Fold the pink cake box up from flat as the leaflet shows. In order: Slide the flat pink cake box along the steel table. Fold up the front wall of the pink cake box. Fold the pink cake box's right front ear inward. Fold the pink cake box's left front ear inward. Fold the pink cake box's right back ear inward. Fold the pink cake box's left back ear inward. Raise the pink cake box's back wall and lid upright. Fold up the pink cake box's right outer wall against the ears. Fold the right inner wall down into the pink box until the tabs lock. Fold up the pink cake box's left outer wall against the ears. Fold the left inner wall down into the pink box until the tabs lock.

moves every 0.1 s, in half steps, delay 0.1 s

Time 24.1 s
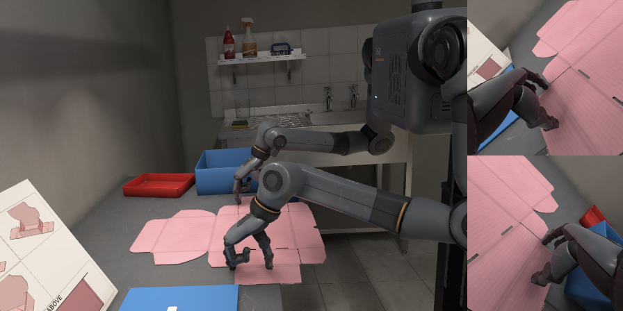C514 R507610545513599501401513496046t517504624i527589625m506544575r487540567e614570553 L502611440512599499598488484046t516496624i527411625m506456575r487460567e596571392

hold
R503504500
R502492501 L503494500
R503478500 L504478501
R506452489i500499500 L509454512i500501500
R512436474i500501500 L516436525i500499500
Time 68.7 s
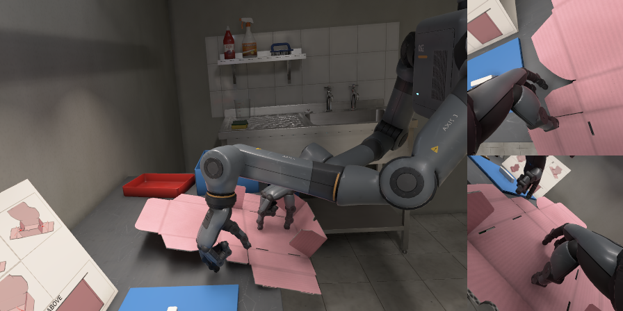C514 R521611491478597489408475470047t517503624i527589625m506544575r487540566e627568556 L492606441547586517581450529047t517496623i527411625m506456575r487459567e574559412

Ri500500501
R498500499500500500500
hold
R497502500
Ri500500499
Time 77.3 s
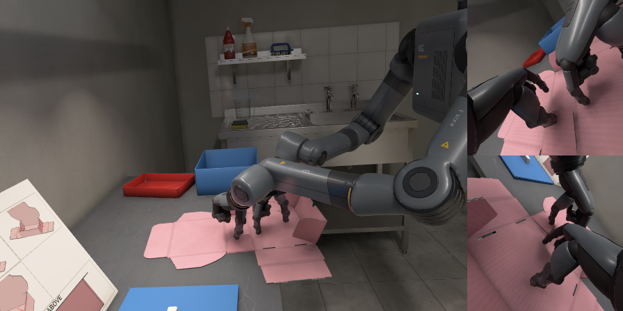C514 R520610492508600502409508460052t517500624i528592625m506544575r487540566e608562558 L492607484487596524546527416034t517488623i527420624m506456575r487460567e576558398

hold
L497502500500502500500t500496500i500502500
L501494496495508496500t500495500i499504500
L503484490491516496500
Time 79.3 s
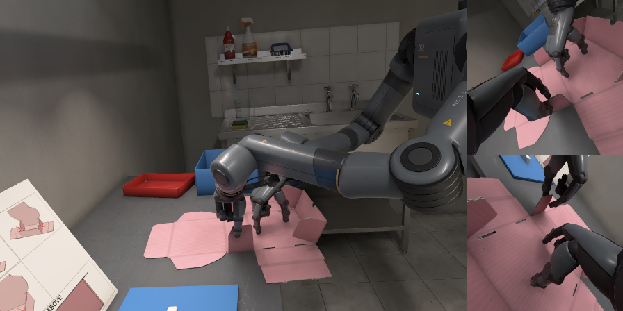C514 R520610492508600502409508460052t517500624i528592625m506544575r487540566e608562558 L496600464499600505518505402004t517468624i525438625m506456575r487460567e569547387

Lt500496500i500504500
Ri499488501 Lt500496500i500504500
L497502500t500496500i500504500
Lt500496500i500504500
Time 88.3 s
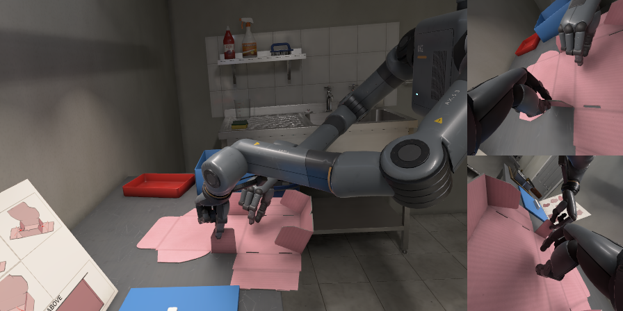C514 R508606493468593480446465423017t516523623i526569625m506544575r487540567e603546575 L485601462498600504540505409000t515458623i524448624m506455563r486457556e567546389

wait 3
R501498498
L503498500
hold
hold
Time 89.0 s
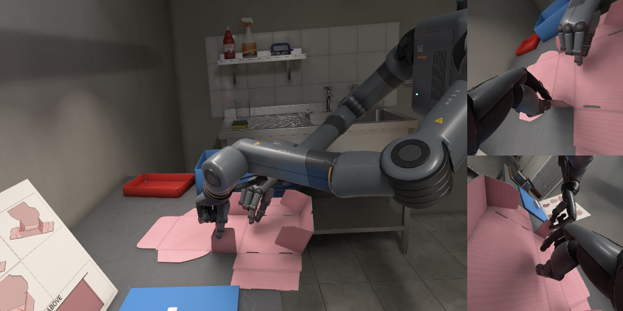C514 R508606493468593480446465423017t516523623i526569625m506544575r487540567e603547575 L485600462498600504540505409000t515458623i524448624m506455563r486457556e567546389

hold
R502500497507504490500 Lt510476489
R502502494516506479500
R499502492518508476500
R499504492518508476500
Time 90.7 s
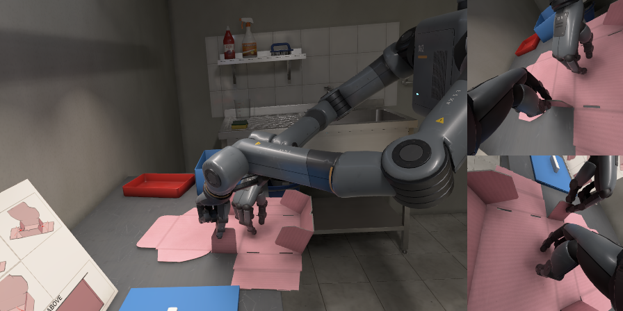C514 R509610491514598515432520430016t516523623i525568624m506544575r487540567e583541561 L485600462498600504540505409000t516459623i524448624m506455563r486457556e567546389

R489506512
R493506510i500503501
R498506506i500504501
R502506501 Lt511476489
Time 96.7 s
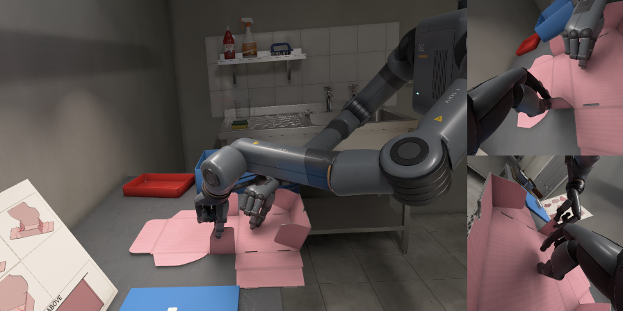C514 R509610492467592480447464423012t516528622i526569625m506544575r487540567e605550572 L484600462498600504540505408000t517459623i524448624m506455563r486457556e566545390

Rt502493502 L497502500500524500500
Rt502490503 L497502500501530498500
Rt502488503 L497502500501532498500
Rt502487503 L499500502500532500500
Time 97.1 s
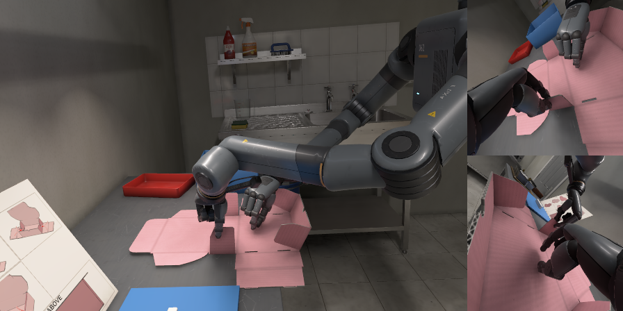C514 R509610493467592480447464423010t516530622i526569625m506544575r487540567e605550572 L484600462499600505523505403000t518459623i524448624m506455563r486457556e564543392

Rt502486503 L499500502500528500500
Rt502485503 L499502502501518498500
Rt502484503
Rt502483503 L498502499
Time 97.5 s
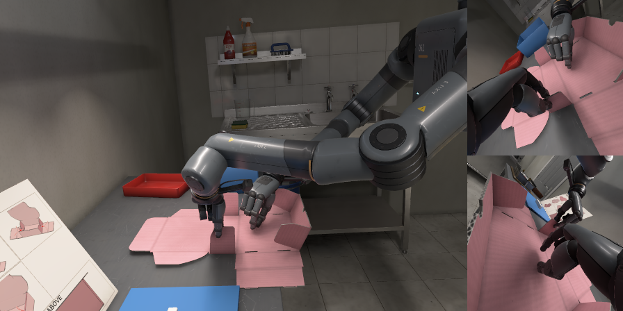C514 R509609493467592480447464423011t517529622i526569625m506544575r487540567e605550572 L484600463499600506506506400000t519459623i524447624m506455563r486457556e560541397

Rt502483503
Rt503482503
Rt503482502
R504530505t503481502 Lt507475488
R505534506t503480502 L500500500
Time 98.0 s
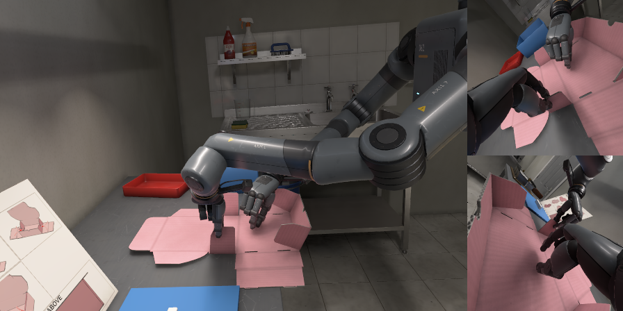C514 R509609492467592480448464423013t517527623i526569625m506544575r487540567e605550572 L484600462499600506506506400000t519459623i524447624m506455563r486457556e560540397

L511494498
R505536506t503479502 L524488498
Rt502478502 L534486498
Rt502477501 L537488498501500498500
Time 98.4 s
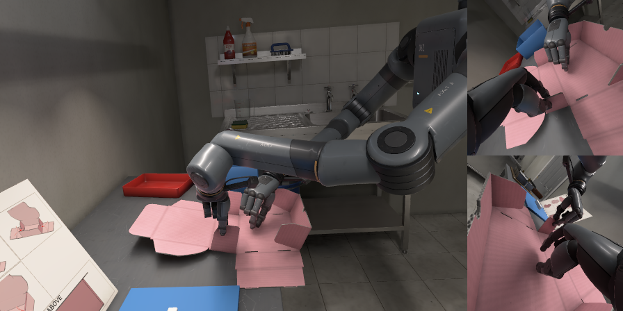C514 R509609492467592480448464423013t518527623i526569625m506544575r487540567e605550572 L488598462499600505506505400000t518459623i524447624m506455563r486457556e562541393

Rt501477501 L537490500502500497500
Rt499477501 L538494503
Rt498477501 L538500503
Rt497477501 L539506504502500497500
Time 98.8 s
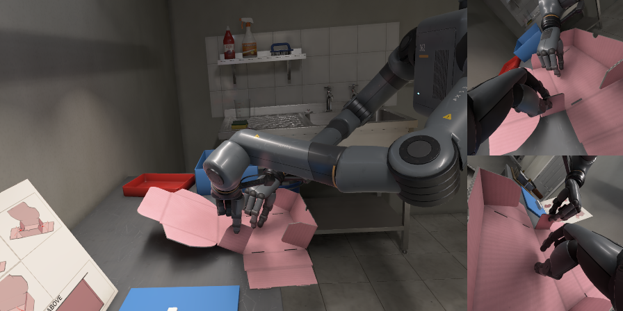C514 R509609492467592480447464423015t520525623i526569625m506544575r487540567e605550572 L497597461499600506507506400000t519459623i524446625m506455563r486457556e567544386

Rt496476501 L538516503t505476489
Rt495476501 L536524502
Rt495476501 L534532501501502496500
Rt495476501 L529538502502500494500
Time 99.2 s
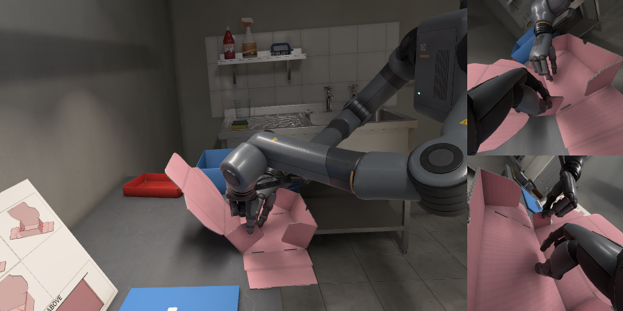C514 R510609492467592479447464423015t519525623i526569625m506544575r487540567e605550572 L505599461499600508507508401000t519459623i524446625m506455563r486457556e572546381

L515532506504486495500
L502524514502472497500e522514487
Rt496476500 L495520516501466498500
L492518517503466500500
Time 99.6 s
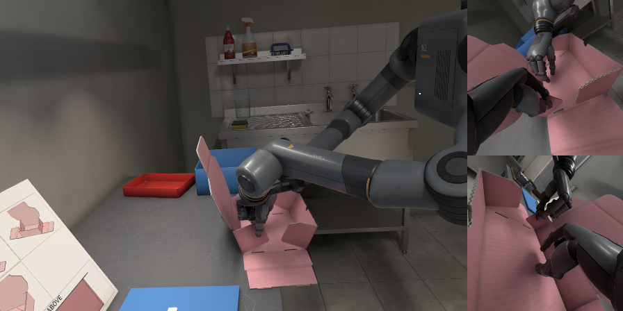C514 R510609491467592479447464423015t518525623i526569625m506544575r487540567e605550572 L509601463498600510520510403000t520458623i524446625m506455563r486457556e577549379

Rt496475500 L491516516504466498500
L491516516504466498500
Rt495475501 L491516516503464500500t503478490
L491518516503466500500
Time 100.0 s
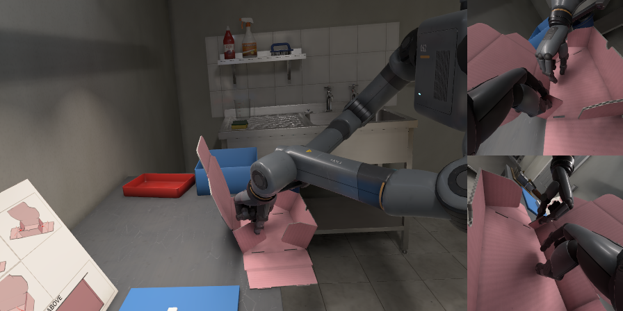C514 R510609492467592479447464423015t518525623i526569625m506544575r487540567e605551572 L508601466495599512544513411000t519458623i524445625m506455563r486457556e582553379

L493524510503480500500
L495532504
L496538499498498499500
L495542496
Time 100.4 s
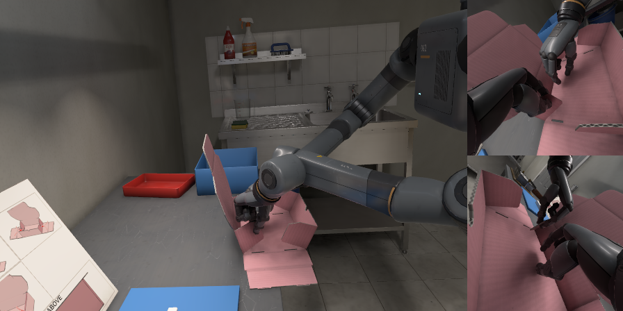C514 R510609492467592479447464423014t517526623i526569625m506544575r487540567e605551572 L508603468492599513555515418000t520457622i524444625m506455563r486457556e587557381

Rt495474501 L492538494t500479490
hold
hold
R489508502500500497500
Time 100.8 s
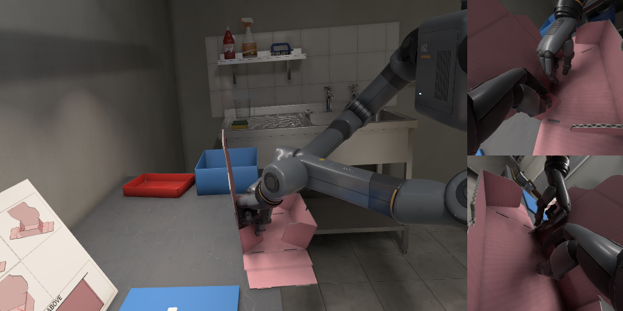C514 R510609492467592479447463423014t517526623i526569625m506544575r487540567e605551572 L508604468492599513555516418000t520456622i524443625m506455563r486457556e587558382

Rt496473501
R490514503500500500500
Rt499486499
Rt499488499
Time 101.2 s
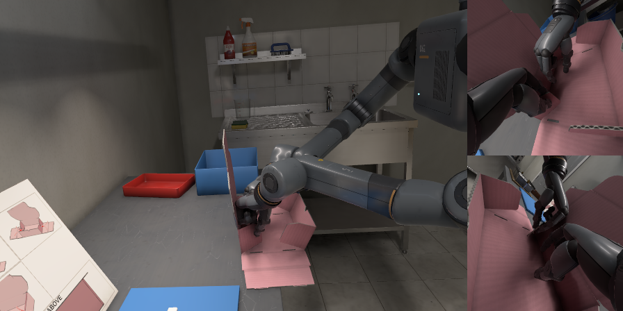C514 R509608491467592479447463423026t514514625i526569625m506544575r487540567e605551572 L508605468492599513555516418000t520456622i524443625m506455563r486457556e588558381

R497520508t500490499
R492506501t501492500
Rt501494500
R493506500t502498500 L490524493498500496500
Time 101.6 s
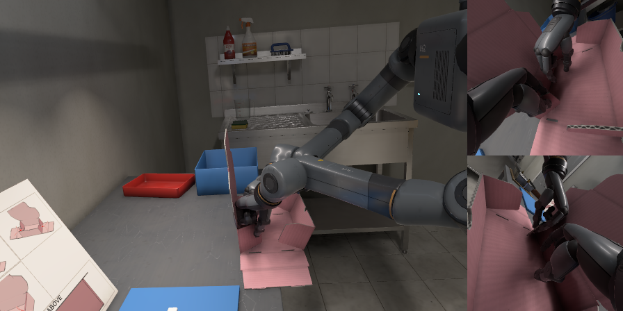C514 R509607491467592479447464423029t514511624i526569625m506544575r487540567e605551572 L508605468492599513555515418000t519456622i524443625m506455563r486457556e588558381

Rt502502500
Rt502505500
Rt502506500
Rt502508500
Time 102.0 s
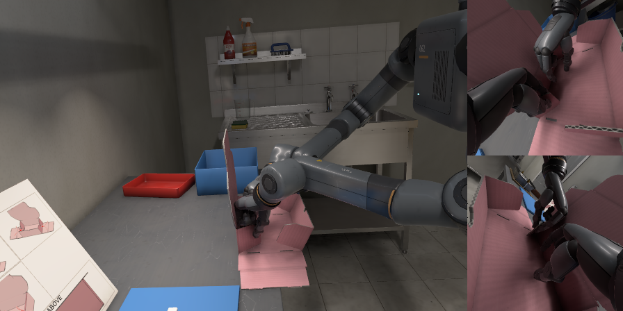C514 R509608491467592479447464423027t515513624i526569625m506544575r487540567e605551572 L507605468492599513555515418000t519456622i524443625m506455563r486457556e587558381

Rt502508500
Rt502499500i501508501 L496524495
Rt500491499i501513500 L500528500
Ri501513500 L504530505
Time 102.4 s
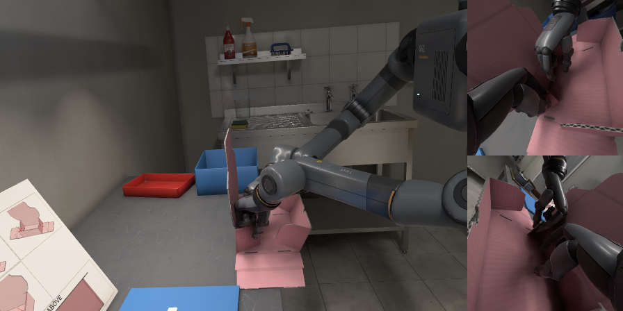C514 R509608491467592479447464423023t518519624i526573625m506544575r487540567e605551572 L507606468492599513555515418000t518456622i524444625m506455563r486457556e588558381

R499500502503500500500t499490500
R503492510t499492500
R512474527t500494500 L503526502
R518458539500502497500t500499500
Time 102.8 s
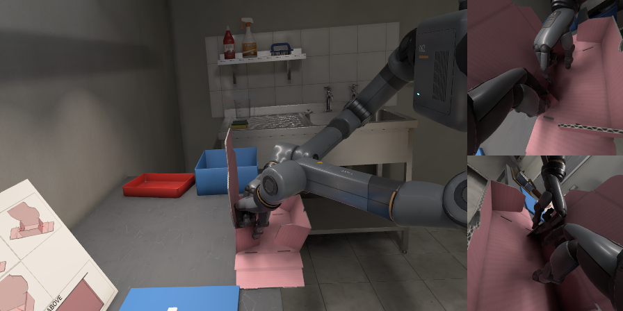C514 R510606492467592480447465423039t517508624i527583625m506544575r487540567e605551572 L507606468491599513555516418000t518456622i524444625m506455563r486457556e588559382

R523452542502504491500t500502500
R523450542504506485500
R522448544507510478500t500502500
R520450547509514472500
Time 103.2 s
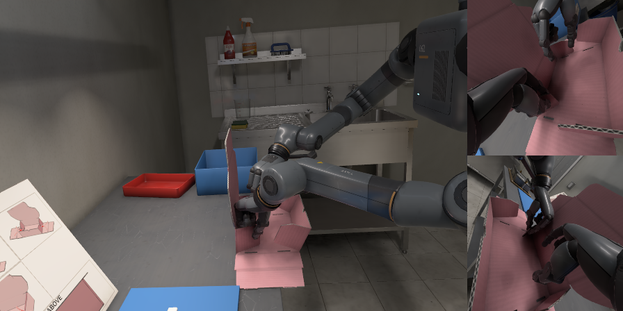C514 R516595501474595483442471424038t517509624i527583625m506544575r487540567e610543582 L507606468491599513555516418000t517456622i524444625m506455563r486457556e588559382

R517456550510514467500
R515462554511514466500
R511466558511516466500
R509470562511516466500
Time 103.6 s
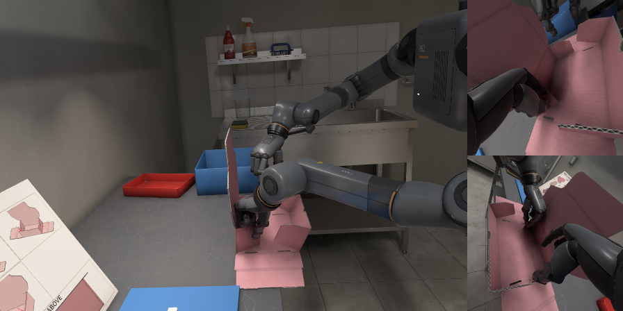C514 R522585513496600493429492430038t517509624i527583625m506544575r487540567e610531588 L507606468491599513555516418000t517456622i524444625m506455563r486457556e588559382

R508478563510514467500
R505482566507514468500
R507488568502516471500
R507494570494518475500
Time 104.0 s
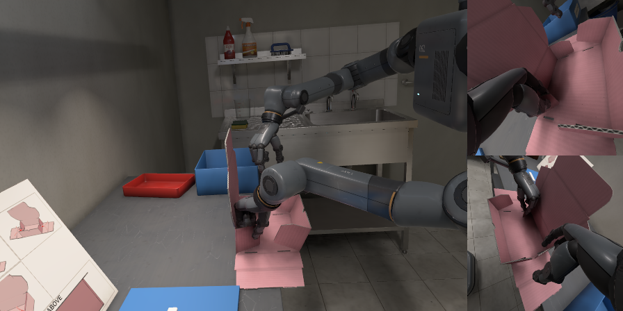C514 R525580527519598498422514439038t517509624i527583625m506544575r487540567e609521592 L507606468491599513555516418000t517456622i524444625m506455563r486457556e588559382

R509502572483520482500
R512510574477522488500
R514518575473524490500
R514524571473524490500
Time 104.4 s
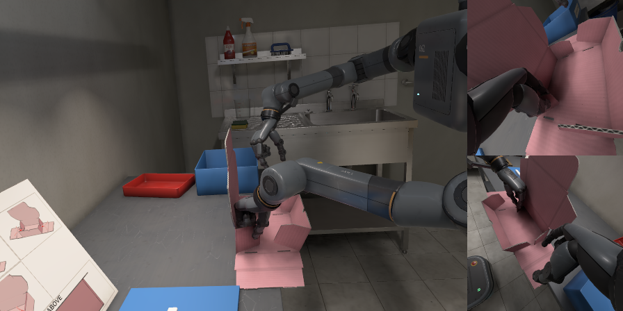C514 R529580542529594481415517450038t517509624i527583625m506544575r487540567e615516595 L507606468491599513555516418000t517456622i524444625m506455563r486457556e588559382

R516528569473522490500
R517532568473522490500e526498505
R516538565473524490500
R516544562474524488500
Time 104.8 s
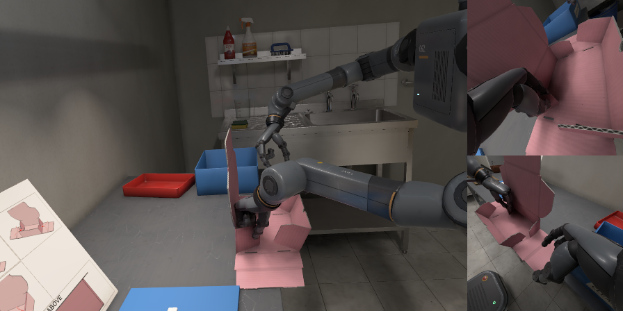C514 R533585556530585457408514462038t517509624i527583625m506544575r487540567e623515597 L507606468491599513555516418000t517456622i524444625m506455563r486457556e588559382

R518548556474522488500
R519554552473522490500
R516560542473524490500
R513568530474524488500
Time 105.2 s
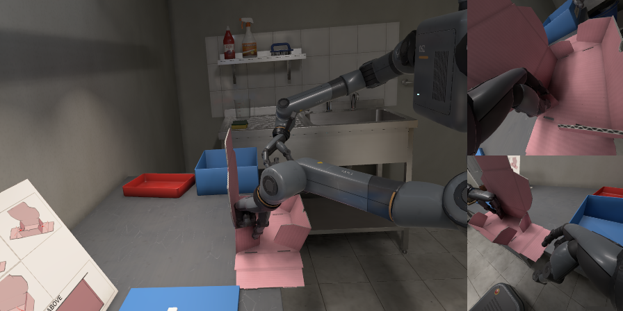C514 R537595567527572436404515476038t517509624i527583625m506544575r487540567e627521596 L507606468491599513555516418000t517456622i524444625m506455563r486457556e588559382

R510574510474522488500
R508576493473524490500
R503570482473524490500
R503562480473524490500e494546475
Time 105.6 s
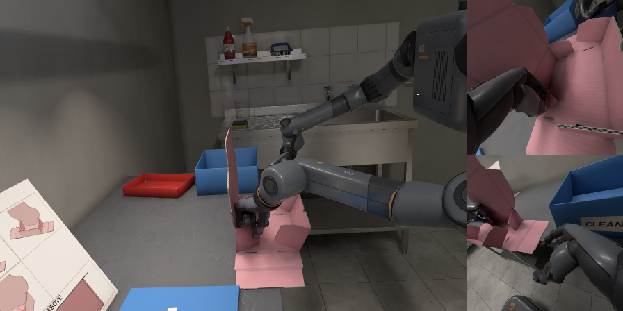C514 R539610567519554418402519490038t517509624i527583625m506544575r487540567e627533591 L507606468491599513555516418000t517456622i524444625m506455563r486457556e588559382

R503546482473524490500
R501530488477520490500
R499516494
R497506500497504498500
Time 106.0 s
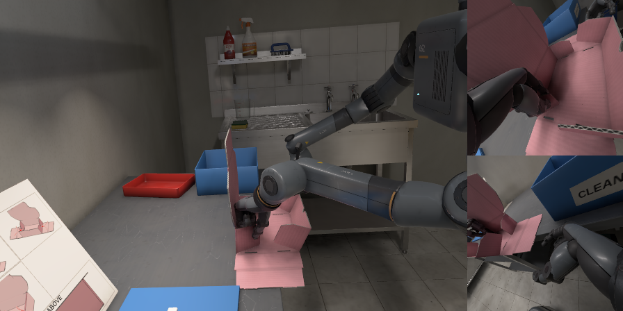C514 R540617563509537408403525501038t517509624i527583625m506544575r487540567e626542586 L507606468491599513555516418000t517456622i524444625m506455563r486457556e588559382

hold
hold
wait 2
R494504501
R493506502
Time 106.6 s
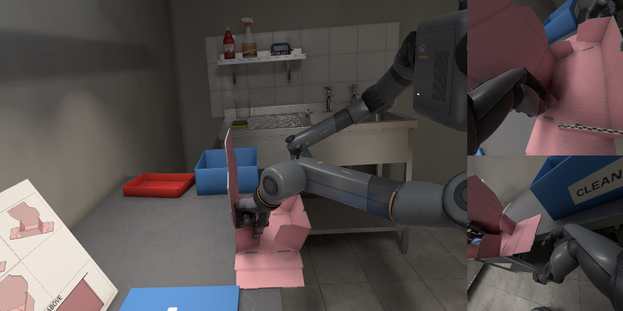C514 R540617563508537407403526502038t517509624i527583625m506544575r487540567e627543586 L507606468491599513555516418000t517456622i524444625m506455563r486457556e588559382

hold
hold
hold
Re506508495
Re515524484
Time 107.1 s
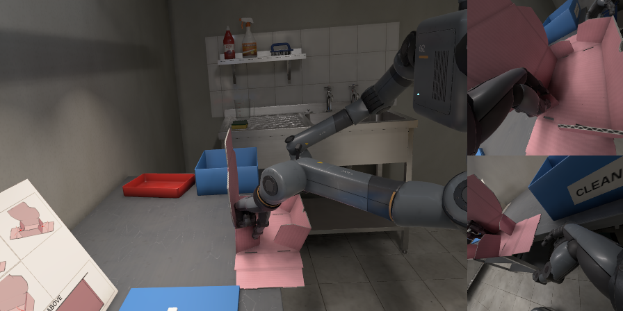C514 R539618563508537407403526502038t517509624i527583625m506544575r487540567e626543586 L507606468491599513555516418000t517456622i524444625m506455563r486457556e588559382

Re521536476
R499504502e520542470
Re516544465
Re512544461
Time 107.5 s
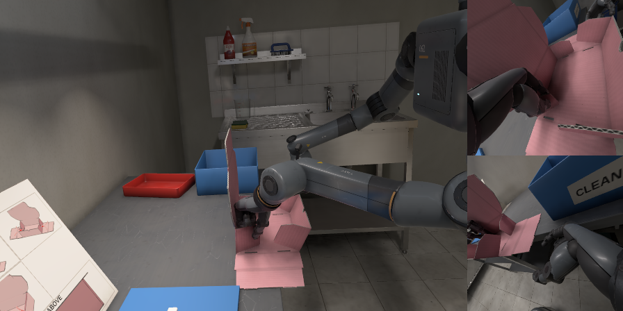C514 R539618563508537407403525502038t517509624i527583625m506544575r487540567e630550581 L507606468491599513555516418000t517456622i524444625m506455563r486457556e588559382

Re507542458
R497504500e502540454
Re497540450
R499504502e490536450
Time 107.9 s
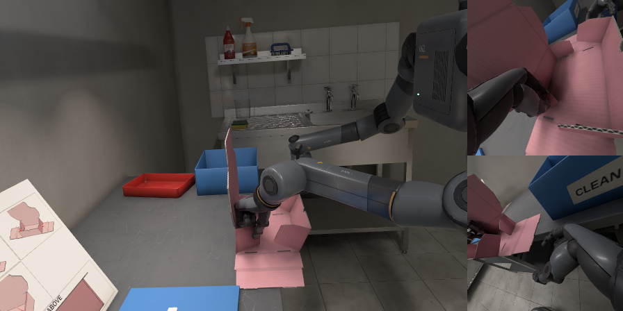C514 R539618563508537408403525502038t517509624i527583625m506544575r487540567e632559572 L507606468491599513555516418000t517456622i524444625m506455563r486457556e588559382

R499504502500500497500e491522466
hold
hold
L503528502
